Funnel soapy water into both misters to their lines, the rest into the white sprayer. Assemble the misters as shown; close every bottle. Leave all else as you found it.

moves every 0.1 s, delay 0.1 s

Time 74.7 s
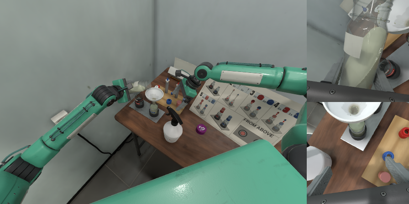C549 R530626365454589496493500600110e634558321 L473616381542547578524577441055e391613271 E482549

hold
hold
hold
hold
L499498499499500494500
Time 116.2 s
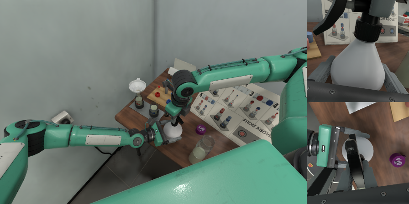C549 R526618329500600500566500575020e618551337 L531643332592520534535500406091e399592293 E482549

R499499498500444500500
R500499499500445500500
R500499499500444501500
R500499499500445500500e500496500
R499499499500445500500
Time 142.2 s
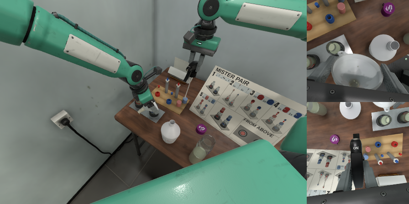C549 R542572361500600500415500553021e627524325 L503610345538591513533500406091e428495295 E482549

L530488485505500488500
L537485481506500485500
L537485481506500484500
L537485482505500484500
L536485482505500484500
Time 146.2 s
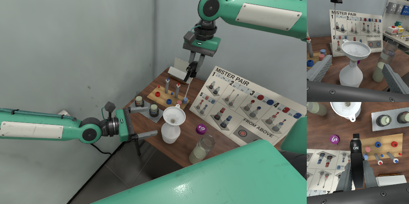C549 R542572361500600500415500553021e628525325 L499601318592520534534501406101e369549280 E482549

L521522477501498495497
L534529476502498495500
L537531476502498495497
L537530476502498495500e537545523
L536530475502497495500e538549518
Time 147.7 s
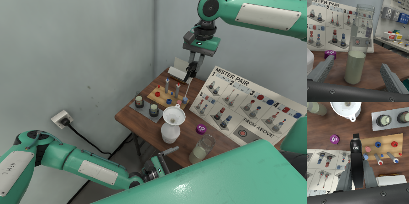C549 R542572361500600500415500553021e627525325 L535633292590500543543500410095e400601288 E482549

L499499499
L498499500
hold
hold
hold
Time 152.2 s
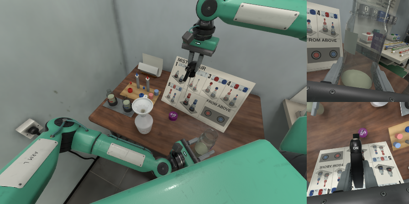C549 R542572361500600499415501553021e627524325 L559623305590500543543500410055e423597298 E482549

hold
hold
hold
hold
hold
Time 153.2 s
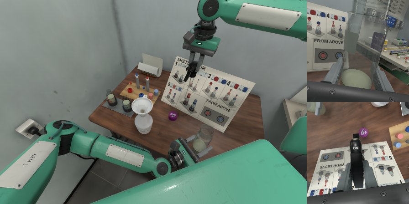C549 R542572361500600500415500553021e627525325 L555621309585499552552494415055e420599297 E482549

L483487519494485493500e494512491
L483486519494485493500e495511491
L482486518494485493500e496511492
L481487518494486493500e497511492
L482488518494486493500e498511492
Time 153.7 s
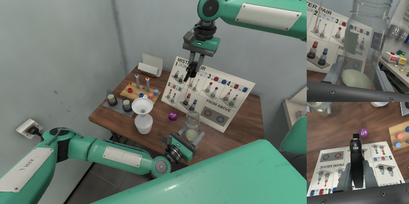C549 R542572361500600500415500553021e627524325 L546614319568496573571478433055e417604293 E482549

L482487518494486493500e500510493
L482487518494486493500e502509493
L481487518494485493500e503509494
L481487518494485493500
L483489515494487494500
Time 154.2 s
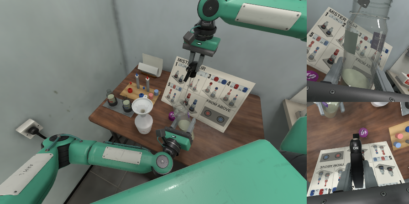C549 R542572361500600500415500553021e627525325 L536609329547498588581462456055e417610289 E482549

L488492509496492496500
hold
L499498499
hold
hold
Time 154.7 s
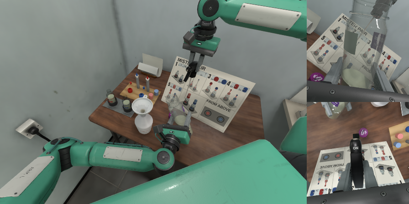C549 R542572361500600500415500553021e627525325 L532607332538500592583457466055e419613287 E482549

hold
hold
L500498499
hold
hold
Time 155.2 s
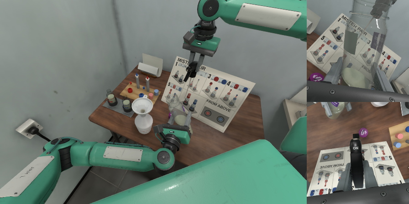C549 R542572361500600500415500553021e627525325 L532607332538500592583457466055e419612287 E482549

hold
hold
L497499499498499494500
L495499500495499488500e497507493
L494499501494500486500
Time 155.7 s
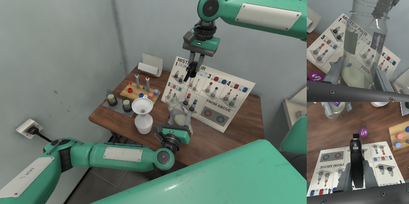C549 R542572361500600500415500553021e627525325 L531607333537500593581451467055e419613287 E482549

L495498501494500486500
L494497501494500486500
L494496500494500486500
L494495501494500486500e496507492
L495495501494500486500e497506493
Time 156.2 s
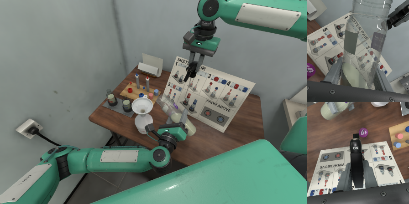C549 R542572361500600500415500553021e627525325 L529606334537500593566429474055e417618281 E482549

L495496501494500486500e497507492
L494497501494500486500
L494497500494500486500
L494495501494500486500
L495494500494500486500
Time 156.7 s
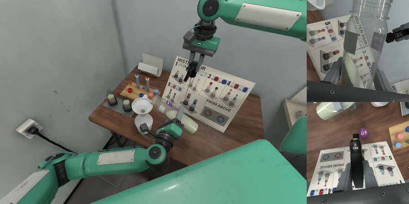C549 R542572361500600500415500553021e627525325 L526605335538500593545413482055e415623276 E482549

L496493500494500486500e500506493
L496492500494500486500e500505494
L497491500494500487500e501505494
L498491500495500489500e503505494
L499492499496500490500e504505495
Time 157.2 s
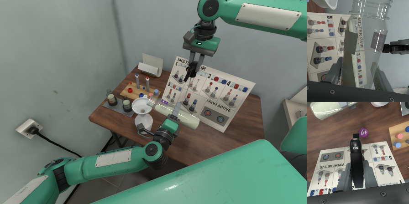C549 R542572361500600500415500553021e627525325 L524601336538501593523403492055e415626272 E482549

L499492498497500491500e504504497
L499492498497500492500e504504497
L499492499497500492500e506507493
L499492499497500492500e508509489
L499494499498500495500e507509489
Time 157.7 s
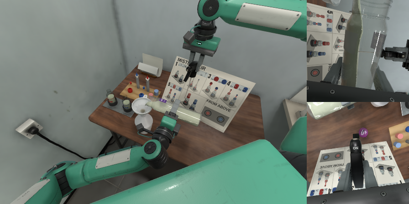C549 R542572361500600500415500553021e627525325 L524598336538500593507400497055e418629269 E482549

Le506508491
L500498498500500499500
hold
L499498499
hold
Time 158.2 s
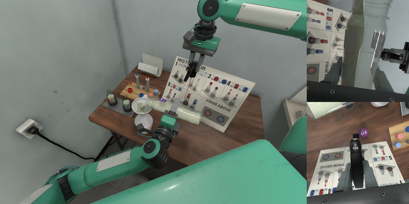C549 R542572361500600500415500553021e627525325 L524597336538500593504400499055e420633265 E482549

hold
hold
L499498498500500499500
hold
hold
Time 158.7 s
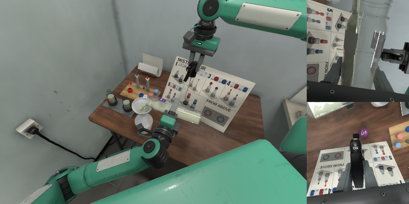C549 R542572361500600500415500553021e627525325 L524597336538500593503400499055e420633265 E482549

hold
hold
L500499499499500499500
hold
L499498499
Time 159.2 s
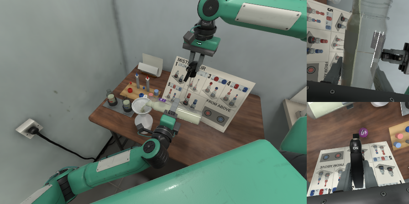C549 R542572361500600500415500553021e627525325 L524597336538500593502400500055e420633265 E482549

hold
hold
L499498499500500499500
L499497499500500498500
L499496498499500498500
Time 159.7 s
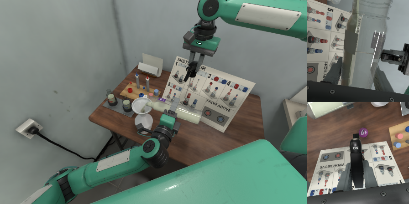C549 R542572361500600500415500553021e627525325 L524597336538500593501400500055e420633265 E482549

L499496498499500498500
L499497499499500498500
L499497499499500498500
L499497499499500498500
L499496499500500498500
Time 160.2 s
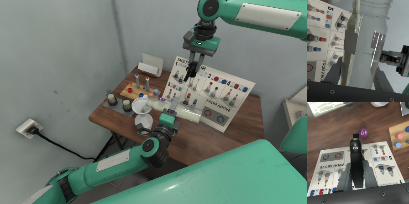C549 R542572361500600500415500553021e627525325 L524595336538501593498400502055e421633264 E482549

L499496499500500498500
L499497499499500498500
L499497499499500498500
L499497498499500498500
L499497498499500498500
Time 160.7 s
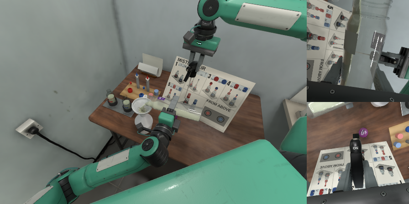C549 R542572361500600500415500553021e627525325 L523594336538500593494400503055e422634264 E482549

L499497499500500498500
L499497499500500498500
L499496499499500498500e505504494
L498493499498500495500e509508490
L497491500497500492500e511509488
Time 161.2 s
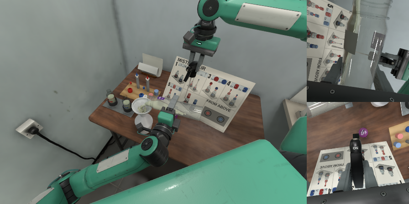C549 R542572361500600500415500553021e627525325 L523593336538501593490401505055e423635262 E482549

L496489500496500491500
L495489500496500490500
L496492500
L498497499499500497500
hold
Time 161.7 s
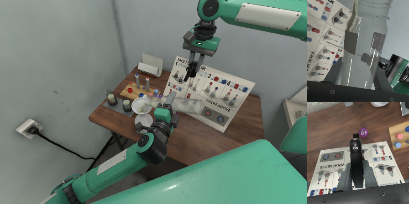C549 R542572361500600500415500553021e627525325 L521589337538500593476403510054e427638258 E482549

L500499499500500500500
hold
L499498499500500499500
L497494499498500495500e508505492
L494489500496500490500e517510484
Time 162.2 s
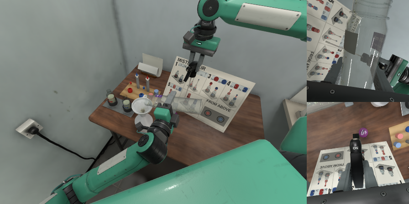C549 R542572361500600500415500553021e627525325 L521589337538500593475404510054e428638258 E482549

L493486501495500487500e517509486
L492487502494500487500
L492488502495500488500
L492490502496500489500
L495493501497500493500
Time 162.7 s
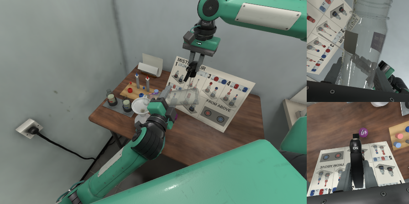C549 R542572361500600500415500553021e627525325 L518583338538500593455413519054e434641253 E482549

L498497499
hold
hold
L501501498502500503500
L503504497503500506500
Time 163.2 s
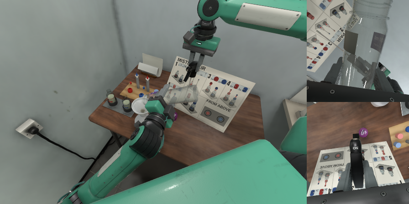C549 R542572361500600500415500553021e627525325 L517582339538500593451415520054e436642252 E482549

L506509496505500511500
L509513494507500515500
L509515494508500517500e488495507
L508515495508500517500e487494508
L506516496507500517500e488495508
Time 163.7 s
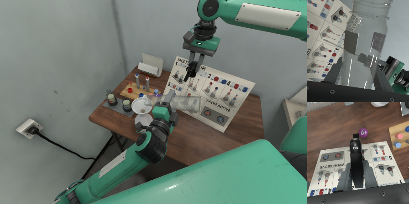C549 R542572361500600500415500553021e627525325 L521588337538500593473404511054e432641254 E482549

L505518496507500518500e488496507
L505517496508500518500e488495507
L504516497508500516500e489495506
L501510498505500510500
hold
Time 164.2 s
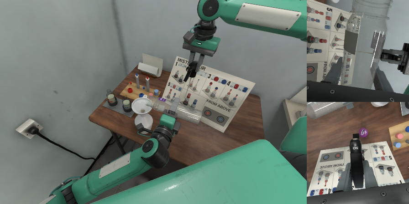C549 R542572361500600500415500553021e627524325 L524597336538500593504400498054e426638257 E482549

hold
hold
hold
hold
hold
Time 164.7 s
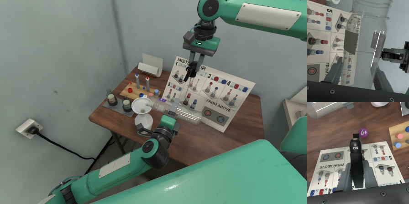C549 R542572361500600500415500553021e627525325 L524597336538500593505400498054e425638257 E482549

L502503498503500506500
L504507497505500512500
L504508497506500515500
L504507497507500515500
L505507496507500515500e495492511
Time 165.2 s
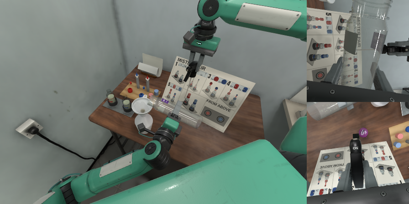C549 R542572361500600500415500553021e627525325 L525600335538500593522403492054e424637259 E482549

L504506496507500515500e496492512
L504505497506500515500e497492513
L504504497506500515500e498492513
L504502497507500514500e499491513
L504502496507500514500e499491512
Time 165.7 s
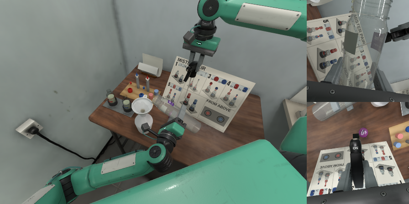C549 R542572361500600500415500553021e627525325 L528603334538501593547414481054e422633265 E482549

L504502496507500515500e499491512
L504503497507500515500e499491512
L504504497507500515500e499492512
L503504497506500515500e499492512
L503503497506500515500e499491512
